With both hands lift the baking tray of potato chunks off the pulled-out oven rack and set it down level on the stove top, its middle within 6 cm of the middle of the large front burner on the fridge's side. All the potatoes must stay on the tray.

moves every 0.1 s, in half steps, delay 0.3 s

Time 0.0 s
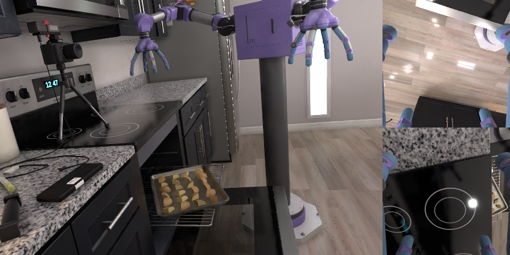C516 R435533683500600500539500408195t500390679i609500679m500609679r391500679 L621533536500600500424500564195t500610679i610500679m500390679r390500679

hold
E491500
E468499
E436498
E403497
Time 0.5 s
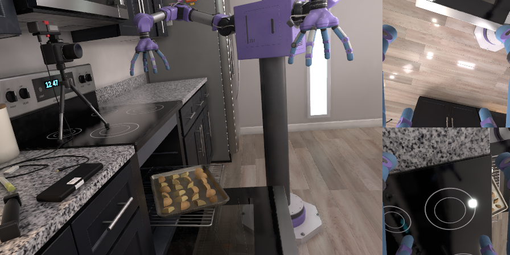C516 R435533683500600500539500408195t500390679i609500679m500609679r391500679 L621533536500600500424500564195t500610679i610500679m500390679r390500679

E378497
E364496
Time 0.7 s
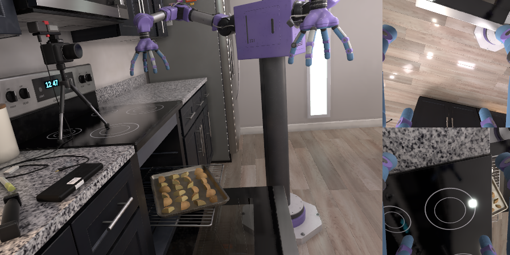C516 R435533683500600500538500408195t500390679i609500679m500609679r391500679 L621533536500600500424500564195t500610679i610500679m500390679r390500679

E365496
E380497
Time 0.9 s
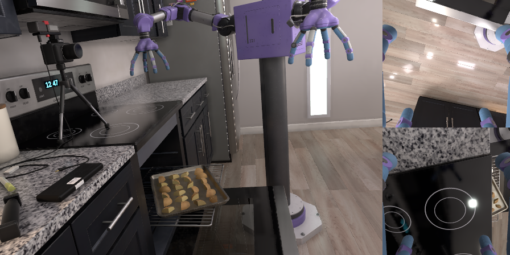C516 R435533683500600500538500408195t500390679i609500679m500609679r391500679 L621533536500600500424500564195t500610679i610500679m500390679r390500679

E407498
E442499
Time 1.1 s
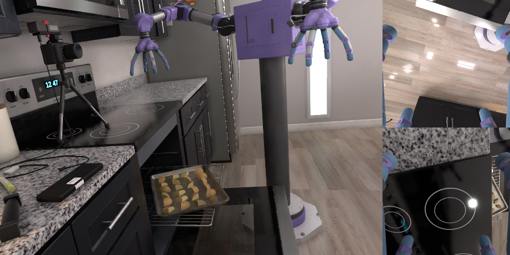C516 R435533683500600500538500408195t500390679i609500679m500609679r391500679 L621533536500600500424500564195t500610679i610500679m500390679r390500679

hold
hold
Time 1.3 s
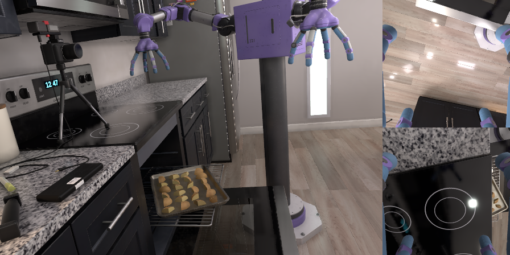C516 R435533683500600500538500408195t500390679i609500679m500609679r391500679 L621533536500600500424500564195t500610679i610500679m500390679r390500679

hold
hold
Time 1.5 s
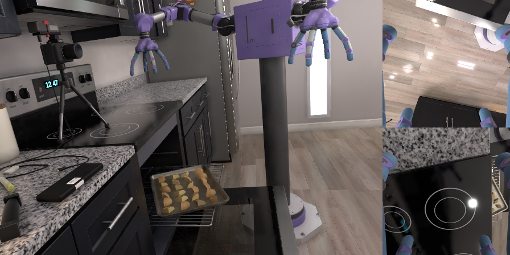C516 R435533683500600500538500408195t500390679i609500679m500609679r391500679 L621533536500600500424500564195t500610679i610500679m500390679r390500679

hold
hold
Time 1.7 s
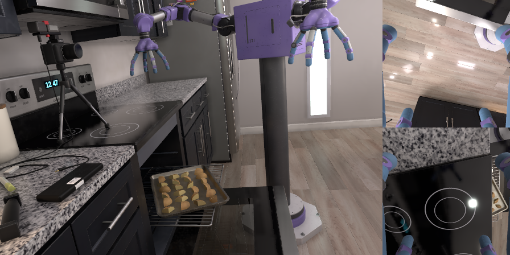C516 R435533683500600500538500408195t500390679i609500679m500609679r391500679 L621533536500600500424500564195t500610679i610500679m500390679r390500679

E502500
E516503
E539508
E561512
E565513
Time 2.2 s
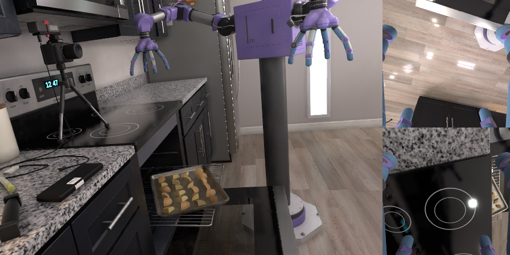C516 R435533683500600500538500408195t500390679i609500679m500609679r391500679 L621533536500600500424500564195t500610679i610500679m500390679r390500679

E547510
hold
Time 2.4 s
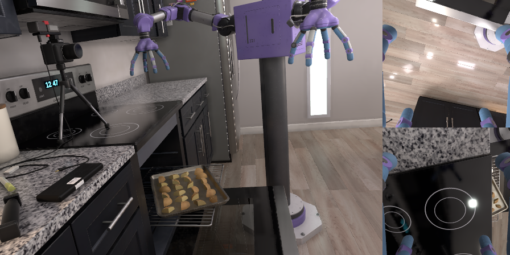C516 R435533683500600500538500408195t500390679i609500679m500609679r391500679 L621533536500600500424500564195t500610679i610500679m500390679r390500679

hold
hold
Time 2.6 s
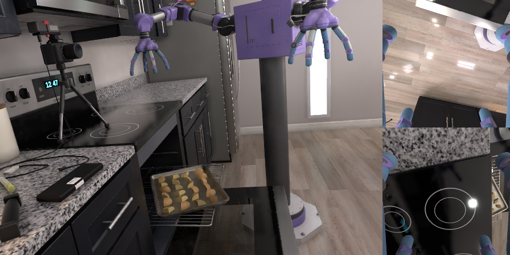C516 R435533683500600500538500408195t500390679i609500679m500609679r391500679 L621533536500600500424500564195t500610679i610500679m500390679r390500679

hold
hold
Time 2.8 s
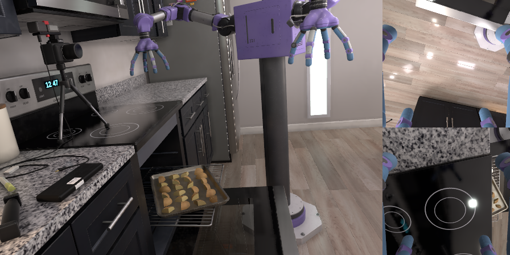C516 R435533683500600500538500408195t500390679i609500679m500609679r391500679 L621533536500600500424500564195t500610679i610500679m500390679r390500679

hold
L498504498502496502500t500495500i495500500m500505500r505500500
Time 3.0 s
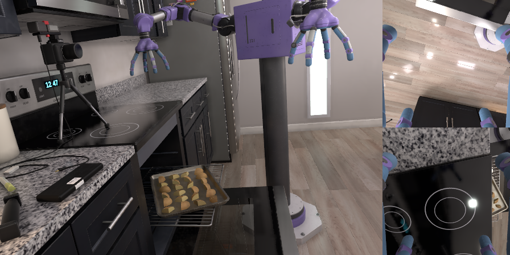C516 R435533683500600500538500408195t500390679i609500679m500609679r391500679 L621533536500600500424500564195t500610679i610500679m500390679r390500679

L496508498506492506500t500488500i488500500m500512500r512500500
L494514496510486510500t500489500i488500500m500512500r512500500
L494520494514480514500t500491500i489500500m500511500r511500500
L492524492519476515500t500494500i489500500m500511500r511500500
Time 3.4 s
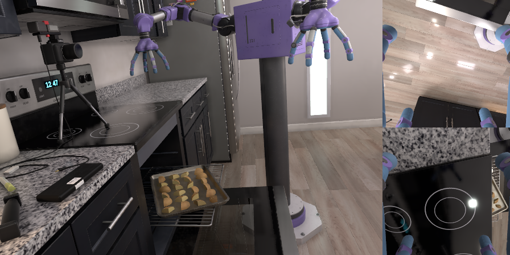C516 R435533683500600500538500408195t500390679i609500679m500609679r391500679 L621533536499600501423499564195t500608679i608500679m500392679r392500679

L492528494523474515500t500495500i489500500m500511500r511500500
L490530496525472515500t500494500i489500500m500511500r511500500
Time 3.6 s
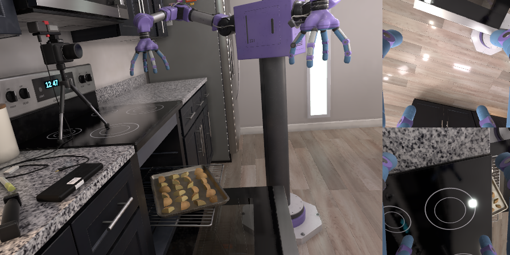C516 R435533683500600500538500408195t500390679i609500679m500609679r391500679 L620535536496600504420494560178t500599679i599500679m500401679r401500679

L490532498525472515500t500493500i489500500m500511500r511500500
L492534498522474513500t500492500i489500500m500511500r511500500
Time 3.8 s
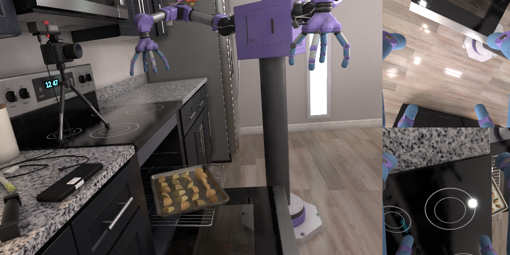C516 R435533683500600500538500408195t500390679i609500679m500609679r391500679 L619537536490599510416486552168t500595679i593500679m500407679r407500679

L492534498522474513500t500492500i488500500m500512500r512500500
L492536500524472511500t500491500i488500500m500512500r512500500
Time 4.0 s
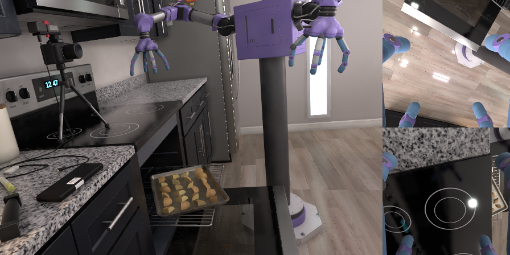C516 R435533683500600500538500408195t500390679i609500679m500609679r391500679 L618540535483597518412477542157t500591679i586500679m500414679r414500679

L492536502526472511500t500491500i488500500m500512500r512500500
L492536504524474511500t500491500i488500500m500512500r512500500
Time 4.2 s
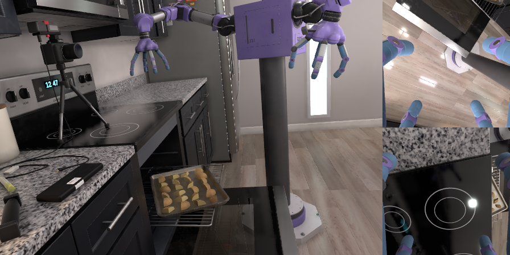C516 R435533683500600500538500408195t500390679i609500679m500609679r391500679 L617544535476594524410469531145t500586679i579500679m500421679r421500679

L490536506524474511500t500491500i488500500m500512500r512500500
L490536506526472511500t500489500i488500500m500512500r512500500
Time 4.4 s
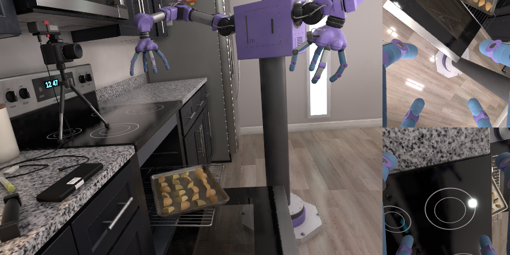C516 R435533683500600500538500408195t500390679i609500679m500609679r391500679 L616547536469591529409463519132t500581679i572500679m500428679r428500679

L490534506524474511500t500488500i488500500m500512500r512500500
L496522504514484508500t500488500i487500500m500513500r513500500
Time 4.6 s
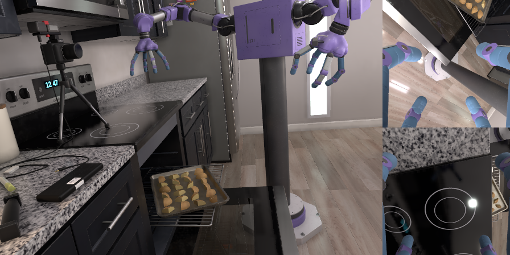C516 R435533683500600500538500408195t500390679i609500679m500609679r391500679 L615551536463586535409458506119t500575679i564500679m500436679r436500679

L498508502t500487500i487500500m500513500r513500500
Lt500487500i487500500m500513500r513500500
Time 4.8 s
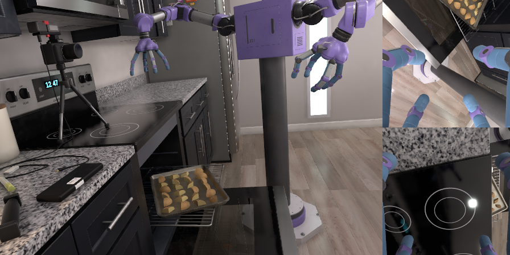C516 R435533683500600500538500408195t500390679i609500679m500609679r391500679 L613554537456581539411455493106t500568679i557500679m500443679r443500679

L500500500500500498500t500487500i487500500m500513500r513500500
Lt500487500i494500500m500506500r506500500
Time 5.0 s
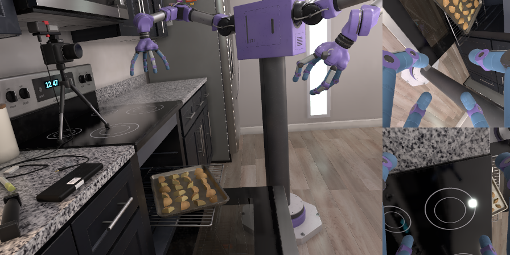C516 R435533683500600500538500408195t500390679i609500679m500609679r391500679 L613557538450577541413453484090t500560679i550500679m500450679r450500679

Lt500487499i495500499m500505499r505500499
Lt500497499i494500498m500506498r506500498
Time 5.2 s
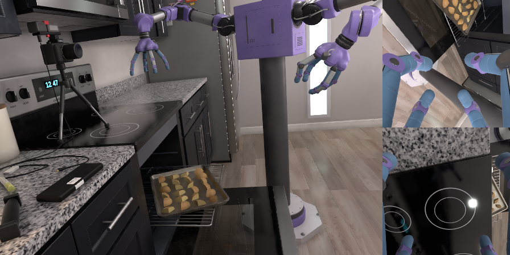C516 R435533683500600500538500408195t500390679i609500679m500609679r391500679 L612557538450577540413453484074t500552679i542500679m500458679r458500679

Lt500491496i482500493m500518493r518500493
Lt500496499i495500498m500505498r505500498
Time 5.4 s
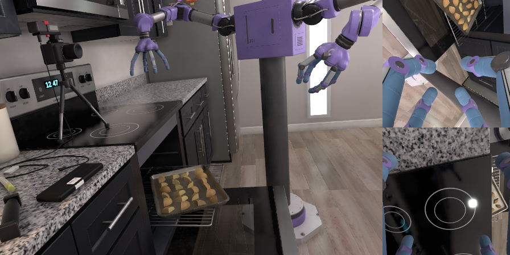C516 R435533683500600500538500408195t500390679i609500679m500609679r391500679 L613557538451577540413453483059t500543679i535500679m500465679r465500679

R504500496498500500500t500511500i490500500m500490500r510500500 L498506502504496502500t500487495i487500493m500513493r513500493
R514500490496500498500t500512500i488500500m500488500r512500500 L494520504514486506500t500500502i509500504m500491504r491500504
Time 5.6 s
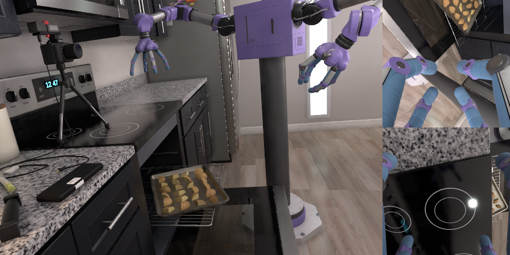C516 R435533683500600500538500408195t500390679i609500679m500609679r391500679 L613557538451577540413453483051t500537679i533500679m500467679r467500679

R527500477492502494500t500510500i489500500m500489500r511500500 L492534506524476509500t500500501i500500501m500500501r500500501
R545502462486502488500t500506499i490500499m500490499r510500499 L490538508526472511500t500494498i491500496m500509496r509500496
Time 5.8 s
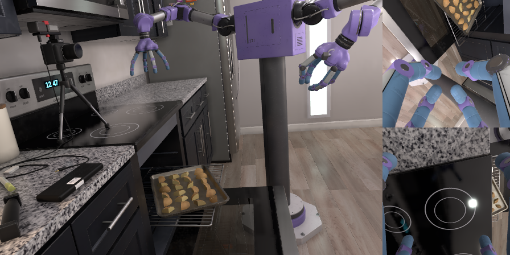C516 R435533683500600500538500408195t500390679i609500679m500609679r391500679 L613557538451577540413453483037t500533677i524500675m500476675r476500675

R560506452479502485500t500505500i489500500m500489500r511500500 L490536510526472511500t500502501i506500502m500494502r494500502
R570512444475502483500t500505500i489500500m500489500r511500500 L490536510526472511500t500504503i510500504m500490504r490500504
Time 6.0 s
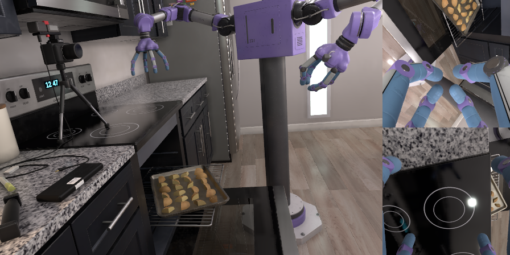C516 R436533682500600499538498408181t500400679i600500679m500600679r400500679 L612559538448574542415453478030t500528675i522500674m500478674r478500674

R570518440475504479500t500507500i488500500m500488500r512500500 L490536508526472509500t500506503
R570524440475502475500t500508500i489500500m500489500r511500500 L490534508526472509500t500502501
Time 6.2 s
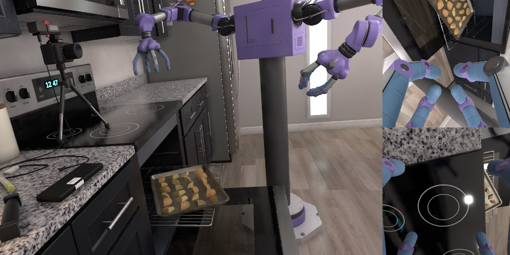C516 R442534677505600492537491408168t500405679i593500679m500593679r407500679 L610563539439566543421452462027t500527675i520500674m500480674r480500674

R566528444473502475500t500509500i489500500m500489500r511500500 L490534508524472509500
R560536448473500475500t500509500i488500500m500488500r512500500 L488534510524472509500
